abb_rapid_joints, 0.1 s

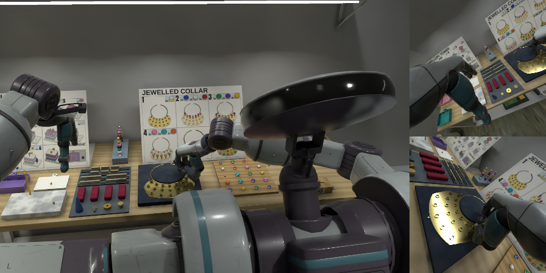R joints 109 25 -77 104 50 -67 41, 757 130 31, 6 4 -100, 78 62 7, 0, tips 24 44 133, 27 70 136, 8 55 79. L joints 97 94 -40 120 85 -74 29, 603 495 251, 0 0 -100, -100 0 0, 119, tips 21 14 152, 30 -130 154, 6 -130 154. Torso joints 283. Base. Camera -352 283 795, 87 -17 -47, -18 -98 2
T_ROB_R: MoveAbsJ [108.9,25.3,-77.0,104.2,50.3,-66.6,40.8], vmax, fine, tool0;
T_ROB_R: g_MoveTo 0.0;
T_ROB_R: Set_thumb [24.3,43.8,133.1];
T_ROB_R: Set_index [27.4,69.5,135.7];
T_ROB_R: Set_middle [8.4,55.2,78.9];
T_ROB_L: MoveAbsJ [97.2,94.0,-40.4,120.4,84.8,-74.3,29.0], vmax, fine, tool0;
T_ROB_L: g_MoveTo 119.0;
T_ROB_L: Set_thumb [21.4,13.5,151.9];
T_ROB_L: Set_index [29.9,-129.6,153.6];
T_ROB_L: Set_middle [5.8,-130.1,154.5];
Set_torso [282.6];
Set_base [0.0,0.0,0.0];

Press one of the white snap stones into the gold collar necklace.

T_ROB_R: MoveAbsJ [108.4,25.3,-77.2,104.1,49.8,-66.2,40.8], vmax, fine, tool0;
T_ROB_R: Set_thumb [25.1,47.6,131.2];
T_ROB_R: Set_index [27.9,65.9,133.9];
T_ROB_R: Set_middle [8.4,55.3,78.8];
Set_base [0.2,-0.1,0.0];
